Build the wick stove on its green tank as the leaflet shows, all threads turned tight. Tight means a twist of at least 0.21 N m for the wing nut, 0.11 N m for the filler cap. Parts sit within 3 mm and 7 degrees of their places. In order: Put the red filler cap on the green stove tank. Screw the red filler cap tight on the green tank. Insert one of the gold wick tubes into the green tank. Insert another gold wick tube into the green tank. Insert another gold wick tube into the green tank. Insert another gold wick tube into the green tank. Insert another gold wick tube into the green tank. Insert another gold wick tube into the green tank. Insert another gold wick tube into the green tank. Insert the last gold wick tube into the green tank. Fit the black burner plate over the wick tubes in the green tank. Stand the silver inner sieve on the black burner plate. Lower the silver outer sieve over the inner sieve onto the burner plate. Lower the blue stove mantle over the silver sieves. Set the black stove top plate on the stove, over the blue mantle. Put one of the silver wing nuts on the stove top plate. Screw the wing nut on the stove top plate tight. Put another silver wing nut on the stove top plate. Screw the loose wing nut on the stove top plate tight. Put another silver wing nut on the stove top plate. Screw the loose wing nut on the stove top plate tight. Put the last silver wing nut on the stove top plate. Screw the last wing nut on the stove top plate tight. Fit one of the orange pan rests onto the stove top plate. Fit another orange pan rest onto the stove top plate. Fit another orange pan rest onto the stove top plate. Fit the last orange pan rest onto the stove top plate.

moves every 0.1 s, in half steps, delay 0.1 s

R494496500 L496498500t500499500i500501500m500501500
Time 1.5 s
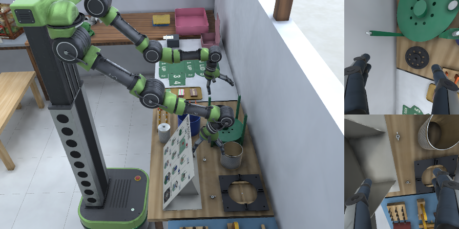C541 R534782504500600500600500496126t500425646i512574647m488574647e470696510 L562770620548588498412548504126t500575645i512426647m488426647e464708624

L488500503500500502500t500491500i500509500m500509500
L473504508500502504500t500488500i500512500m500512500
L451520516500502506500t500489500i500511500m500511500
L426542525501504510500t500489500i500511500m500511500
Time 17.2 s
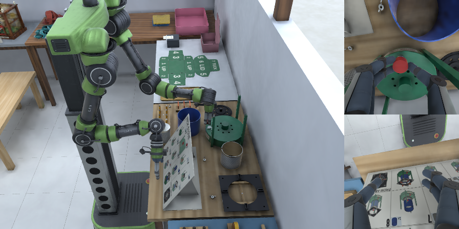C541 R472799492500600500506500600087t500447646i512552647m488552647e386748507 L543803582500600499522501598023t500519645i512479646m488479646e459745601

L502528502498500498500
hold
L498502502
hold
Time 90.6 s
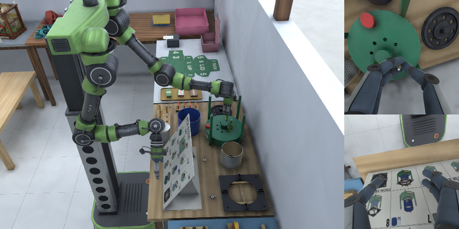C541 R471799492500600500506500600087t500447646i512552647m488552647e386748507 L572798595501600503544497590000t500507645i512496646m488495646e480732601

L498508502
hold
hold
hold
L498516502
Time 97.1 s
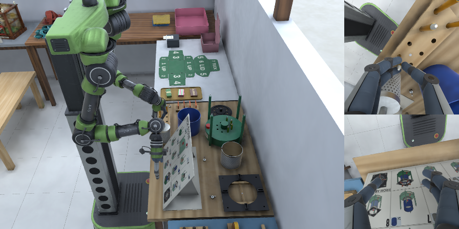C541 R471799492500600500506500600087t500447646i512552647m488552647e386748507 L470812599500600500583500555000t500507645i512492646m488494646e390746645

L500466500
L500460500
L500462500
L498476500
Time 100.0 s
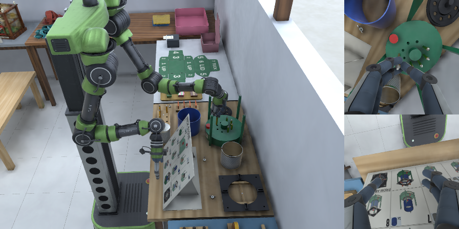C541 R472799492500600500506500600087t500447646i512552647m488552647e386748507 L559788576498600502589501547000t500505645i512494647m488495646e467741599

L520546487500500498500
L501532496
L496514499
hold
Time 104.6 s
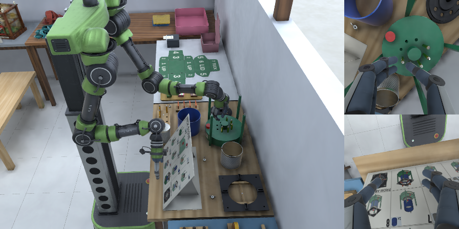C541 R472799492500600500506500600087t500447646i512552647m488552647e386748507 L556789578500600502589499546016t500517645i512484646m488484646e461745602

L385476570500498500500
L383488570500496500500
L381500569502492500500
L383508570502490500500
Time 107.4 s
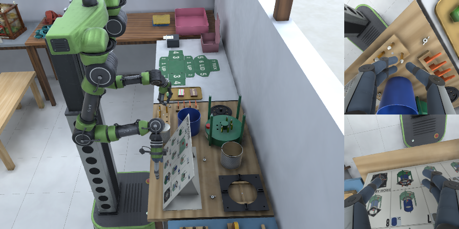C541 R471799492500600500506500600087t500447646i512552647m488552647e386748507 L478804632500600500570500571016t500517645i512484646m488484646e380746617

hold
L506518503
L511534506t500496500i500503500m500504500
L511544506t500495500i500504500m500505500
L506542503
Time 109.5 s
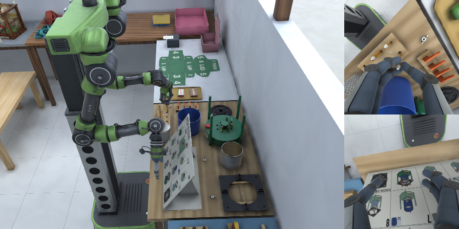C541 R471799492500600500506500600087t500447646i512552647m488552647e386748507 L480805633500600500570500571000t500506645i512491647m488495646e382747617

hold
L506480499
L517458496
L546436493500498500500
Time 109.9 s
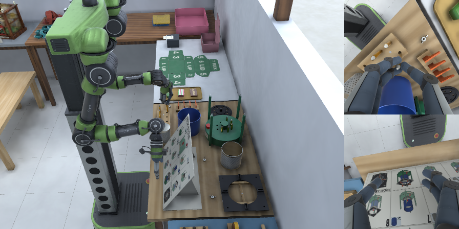C541 R471799492500600500506500600087t500447646i512552647m488552647e386748507 L480804633500600500570500571000t500506645i512491647m488495646e382747617

L572426490
L599426488
L613434486500500502500
L621444485500502502500
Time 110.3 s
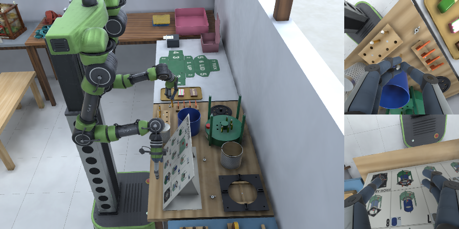C541 R471799492500600500506500600087t500447646i512552647m488552647e386748507 L491792632500600500570500572000t500506645i512492647m488495646e394752618

L625452486500504502500
L627456486498506502500
L627462486498506500500
L628466484498508500500
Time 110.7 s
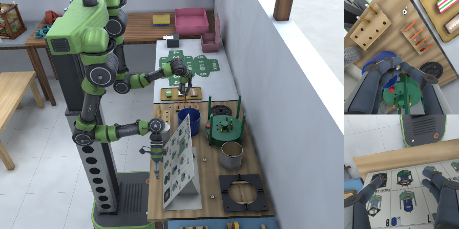C541 R471799492500600500506500600087t500447646i512552647m488552647e386748507 L513784629498600499571502570000t500506645i512492647m488495646e420756619

L628470482500512500500
L629474476500514500500
L626478470500518500500
L622482455498520500500
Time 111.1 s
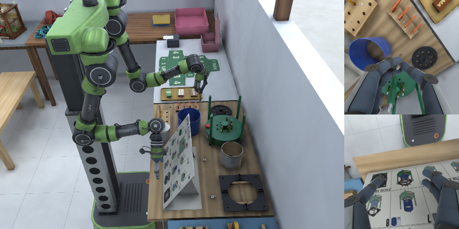C541 R472799492500600500506500600087t500447646i512552647m488552647e386748507 L539778625497600499576503565000t500506645i512492647m488495646e449751617

L612488440498522500500
L595500417498522500500
L575514400498522500500
L550534390498520500500
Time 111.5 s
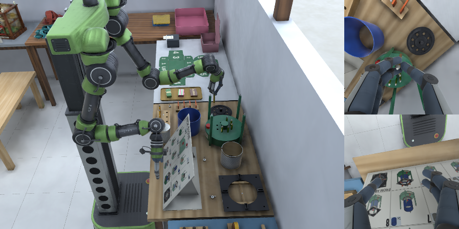C541 R472799492500600500506500600087t500447646i512552647m488552647e386748507 L558777614496600499584504554000t500506645i512492647m488495646e464744613

L532552393500516500500
L514570415500510500500
L504576442
L500570472
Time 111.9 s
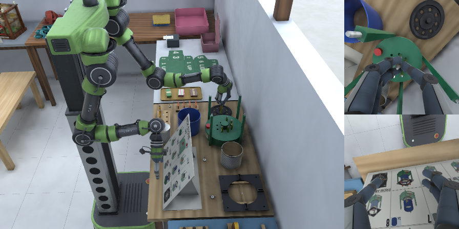C541 R471799492500600500506500600087t500447646i512552647m488552647e386748507 L564787597495600499588505547000t500506645i512492647m488495646e468742608

L498554488
L498532498
hold
hold
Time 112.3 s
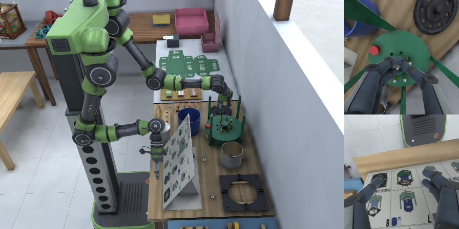C541 R471799492500600500506500600087t500447646i512552647m488552647e386748507 L564796594495600499588505547000t500506645i512492647m488495646e467742607

hold
hold
hold
L498498502
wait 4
L496496501
hold
hold
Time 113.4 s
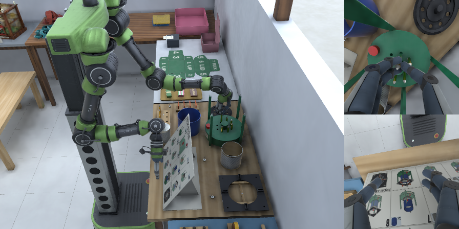C541 R471799492500600500506500600087t500447646i512552647m488552647e386748507 L564796594495600499588505547000t500506645i512492647m488495646e467742607

hold
L498500502502502502500
L499502504503502505500
L499504504503502505500
L498508502
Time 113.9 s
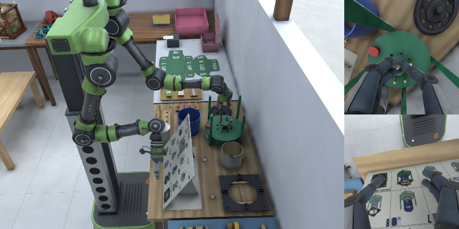C541 R471799492500600500506500600087t500447646i512552647m488552647e386748507 L564796595494600500589506546000t500506645i512492647m488495646e468742607

L498510502
L498512500
L498514502
L498512500
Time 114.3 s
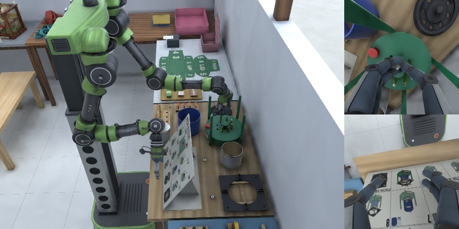C541 R471799492500600500506500600087t500447646i512552647m488552647e386748507 L564798595493600501589506546000t500506645i512492647m488495646e468742607

L498508500
hold
L498500502
hold
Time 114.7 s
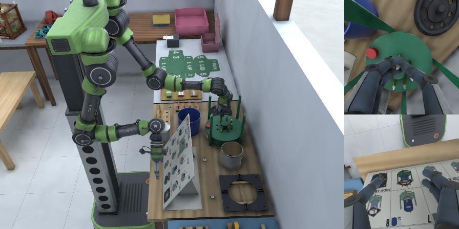C541 R471799492500600500506500600087t500447646i512552647m488552647e386748507 L564800595493600501589506546000t500506645i512492647m488495646e468742607

hold
L498516502
L498534500
L498544500
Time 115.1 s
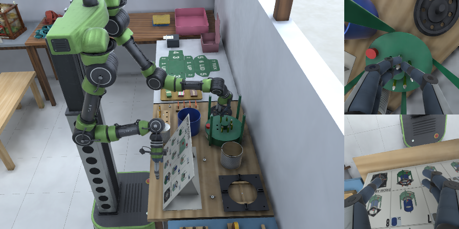C541 R471799492500600500506500600087t500447646i512552647m488552647e386748507 L564800595493600501589506546000t500506645i512492647m488495646e468742607

L498538500
L498524500t500501500i500500499m500498500
L498508502t500507501i500496500m500493501
Lt500510501i500493500m500490501
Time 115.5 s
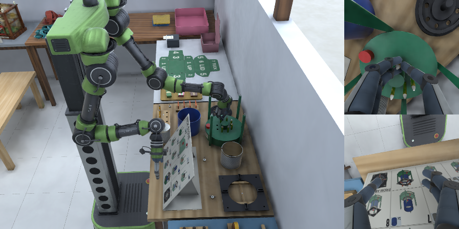C541 R472799492500600500506500600087t500447646i512552647m488552647e386748507 L564807595493600501589506546000t500506645i512492646m488495646e469741607

Lt500510501i500492501m500489501
Lt500506500i500493501m500490501
L498494500i500496500m500494500
L498478500i500499500m500499500
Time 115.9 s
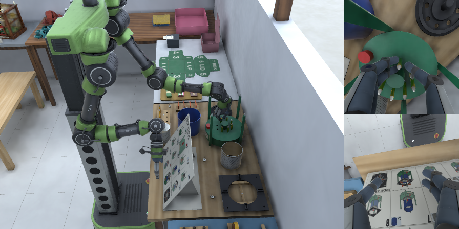C541 R471799492500600500506500600087t500447646i512552647m488552647e386748507 L564807595493600501589506546014t500516646i512485647m488485647e469741607

L498454500
L491428495500498500500
L477414489
L447424478502492498500
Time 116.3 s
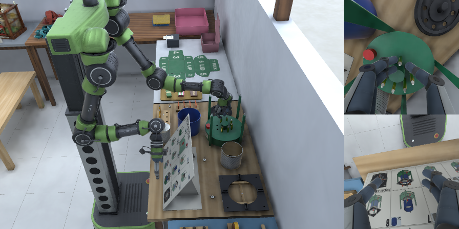C541 R472799492500600500506500600087t500447646i512552647m488552647e386748507 L563799594493600500589506546016t500517645i512484647m488484647e467742607

L415444473503488496500
L388472476503484496500
L375492486505482497500
L366508503504480499500
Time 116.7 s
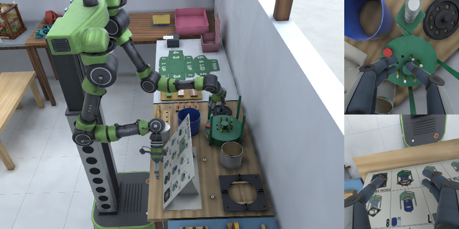C541 R471799492500600500506500600087t500447646i512552647m488552647e386748507 L549790590496600501585503552016t500517645i512484647m488484647e453749607

L366514517504478499500
L369518527502478500500
L371516536502478500500
L374516544502480500500
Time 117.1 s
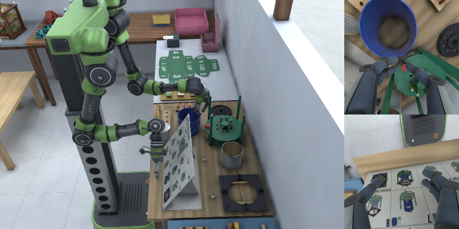C541 R471799492500600500506500600087t500447646i512552647m488552647e386748507 L526792593497600503578501563016t500517645i512484647m488484647e433754613

L375514551500480500500
L377514555500480500500
L376514557500480500500
L378516559500480498500
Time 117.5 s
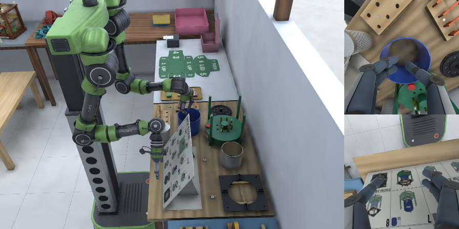C541 R471799492500600500506500600087t500447646i512552647m488552647e386748507 L504795601497600503569500572016t500517645i512484647m488484647e413755622

L380518561498482498500
L382518562498482498500
L386520562498482498500
L397522556498484498500
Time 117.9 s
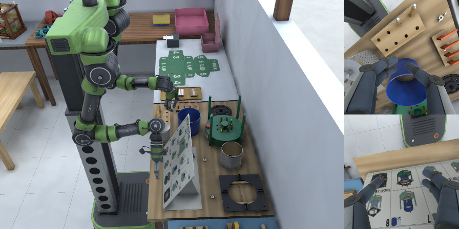C541 R471799492500600500506500600087t500447646i512552647m488552647e386748507 L486798611498600502562500578016t500517645i512484647m488484647e397752628

L412524548498486498500
L434526535498490498500
L456526524
L478518513
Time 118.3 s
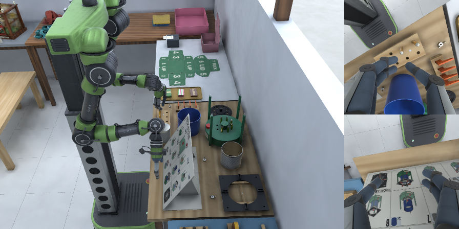C541 R471799492500600500506500600087t500447646i512552647m488552647e386748507 L470802620500600500555500584016t500517645i512484647m488484647e379745633

hold
hold
hold
hold
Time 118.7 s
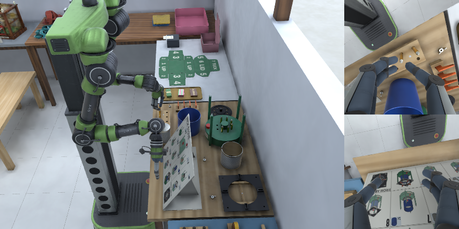C541 R471799492500600500506500600087t500447646i512552647m488552647e386748507 L467804621500600500554500584016t500517645i512484647m488484647e376743633

hold
hold
hold
L500500498
hold
L502502498
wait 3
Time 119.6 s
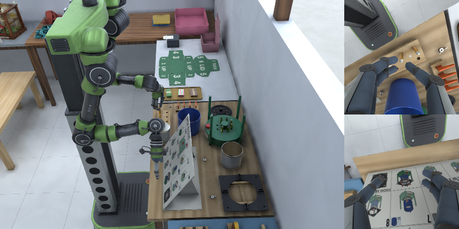C541 R471799492500600500506500600087t500447646i512552647m488552647e386748507 L467804621500600500554500584016t500517645i512484647m488484647e376743633

L503516505
L507532507498498500500t500496500i500505500m500504500
L507542507t500495500m500505500
L506540503t500495500i500506500m500505500
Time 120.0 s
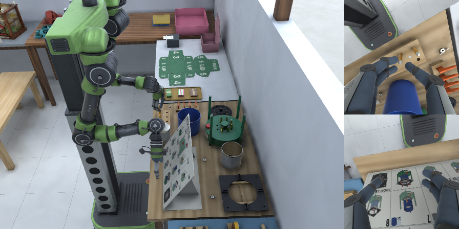C541 R471799492500600500506500600087t500447646i512552647m488552647e386748507 L468809622500600499553501585010t500514646i512487647m488486647e377744631

L502528502t500495500i500506500m500505500
Lt500495500i500506500m500505500
Lt500495500i500506500m500505500
Lt500495500m500506500
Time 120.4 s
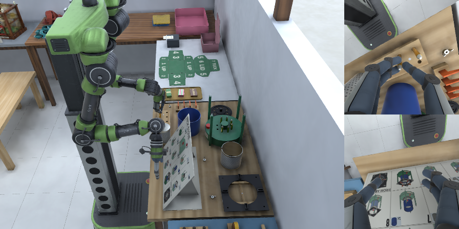C541 R471799492500600500506500600087t500447646i512552647m488552647e386748507 L469812622500600499553501585000t500509646i512492647m488491647e377744631

Lt500498499i500502499m500502499
Lt500498498i500502498m500502498
Lt500495498i500505498m500504498
L500498500
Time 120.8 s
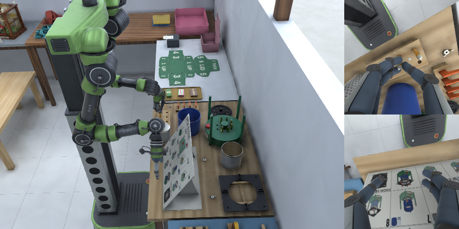C541 R471799492500600500506500600087t500447646i512552647m488552647e386748507 L469812622500600499553501585000t500507645i512494647m488493646e377744631

L500482500
L500466500
L498458500
L498462500
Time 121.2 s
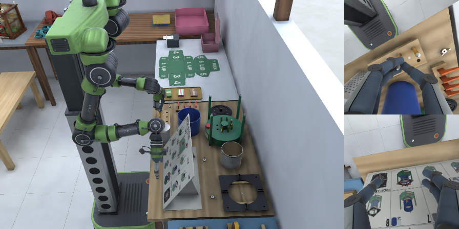C541 R471799492500600500506500600087t500447646i512552647m488552647e386748507 L469808622500600499553500585000t500505645i512496646m488494646e377744631

L500476500
hold
hold
hold
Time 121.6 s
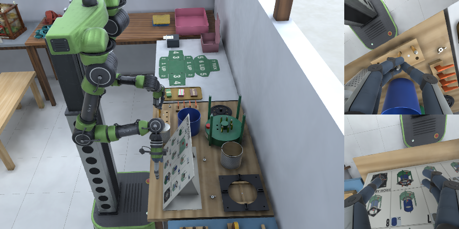C541 R471799492500600500506500600087t500447646i512552647m488552647e386748507 L469805622500600499553500585000t500505645i512497646m488494646e376744631

L503476496
L509450493
L529422484502500500500
L550410473502502500500
L577412459
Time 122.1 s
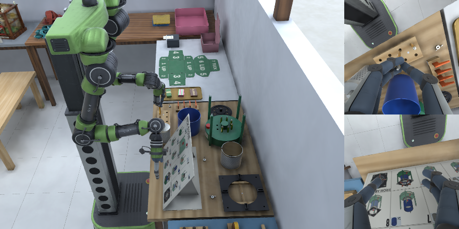C541 R471799492500600500506500600087t500447646i512552647m488552647e386748507 L471796620500600500553500585000t500505645i512497646m488494646e382746631

L596424449
L610442441500500498500
L616456438
L618468438500498498500
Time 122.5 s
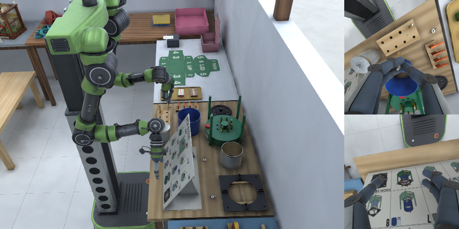C541 R471799492500600500506500600087t500447646i512552647m488552647e386748507 L488783612501600500554499584000t500505645i512497646m488494646e405754625

L620476439
L622484439500496500500
L624490439498494498500
L624498439498492498500
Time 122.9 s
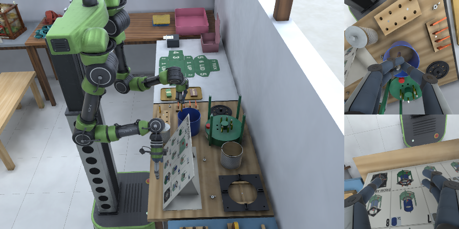C541 R471799492500600500506500600087t500447646i512552647m488552647e386748507 L510779601501600501553499585000t500505645i512497646m488494646e429755615

L624504441498492498500
L624510443498490498500
L623516445498486498500
L623526449499484496500
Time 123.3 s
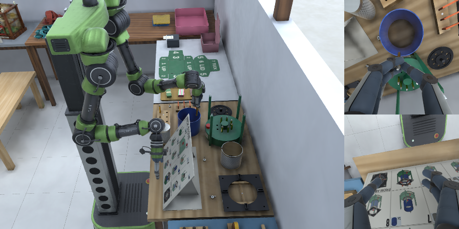C541 R472799492500600500506500600087t500447646i512552647m488552647e386748507 L532781590501600500548499588000t500505645i512497646m488494646e450750606

L616536452499482496500
L601550462499482496500
L577558471499484496500
L547558485
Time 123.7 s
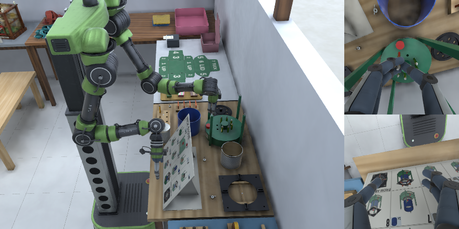C541 R472799492500600500506500600087t500447646i512552647m488552647e386748507 L552788582502600500538499592000t500505645i512497646m488494646e466741599

L519550493
L502532500500498498500
L498514502
L498502502
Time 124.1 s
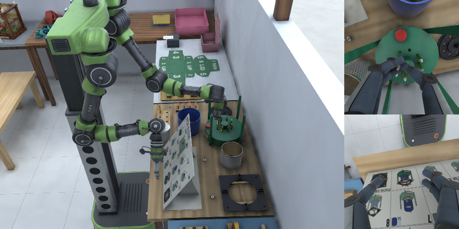C541 R471799492500600500506500600087t500447646i512552647m488552647e386748507 L557796581503600500535499594000t500505645i512497646m488494646e469739598

hold
hold
hold
hold
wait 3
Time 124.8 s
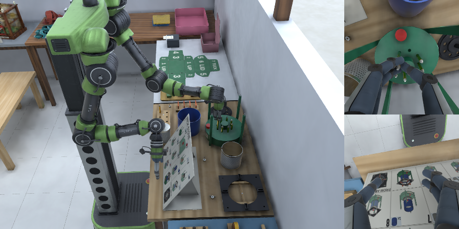C541 R471799492500600500506500600087t500447646i512552647m488552647e386748507 L557796581504600500535498594000t500505645i512497646m488494646e469740598

hold
L496498501
hold
hold
L498498502
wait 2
L500498502
L502500502498502502500
L502504502
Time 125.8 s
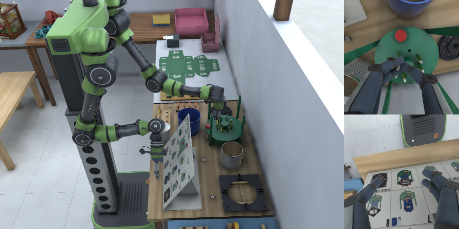C541 R471799492500600500506500600087t500447646i512552647m488552647e386748507 L556796581504600500535498594000t500505645i512497646m488494646e469740598

L500508502
L500510502
L498510502
L498512502
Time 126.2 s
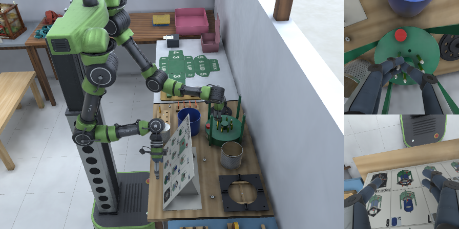C541 R471799492500600500506500600087t500447646i512552647m488552647e386748507 L557797581503600499536500593000t500505645i512497646m488494646e469739598

L498512502
L498508502
hold
hold
